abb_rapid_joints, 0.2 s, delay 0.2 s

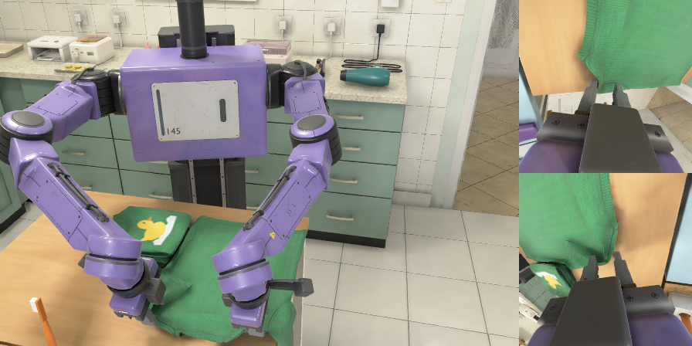R joints 95 18 68 63 -23 -104 0, 534 -83 845, -37 12 -92, 88 -28 -39, 32. L joints 88 5 76 39 -28 -128 -28, 575 112 845, -37 12 -92, -88 27 39, 32. Torso joints 692. Base. Camera 1202 82 1504, -87 5 -49, 7 100 -2
T_ROB_R: MoveAbsJ [95.3,17.6,67.7,63.5,-23.2,-103.8,-0.3], vmax, fine, tool0;
T_ROB_R: g_MoveTo 31.6;
T_ROB_L: MoveAbsJ [88.4,5.2,75.9,39.3,-28.3,-127.7,-28.4], vmax, fine, tool0;
T_ROB_L: g_MoveTo 31.7;
Set_torso [691.9];
Set_base [0.0,0.0,0.0];

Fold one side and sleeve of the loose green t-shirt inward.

T_ROB_R: MoveAbsJ [105.5,25.9,68.7,80.3,-32.4,-95.5,4.4], vmax, fine, tool0;
T_ROB_R: g_MoveTo 38.5;
T_ROB_L: MoveAbsJ [95.2,17.1,81.0,58.5,-35.5,-118.7,-26.5], vmax, fine, tool0;
T_ROB_L: g_MoveTo 37.7;
Set_base [-0.1,0.0,0.0];
